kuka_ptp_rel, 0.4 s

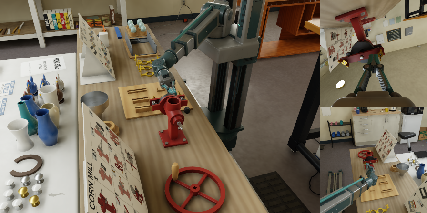R joints -31 77 63 61 98 -52 89, 565 522 122, 12 99 -3, -97 13 23, 0. Torso joints 596. Base. Camera 999 1444 771, -30 -76 -58, -93 38 -1

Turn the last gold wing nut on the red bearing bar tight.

PTP_REL {A1 -1.36, A2 -2.01, A3 1.1, A4 1.1, A5 2.81, A6 1.15, A7 -5.73}
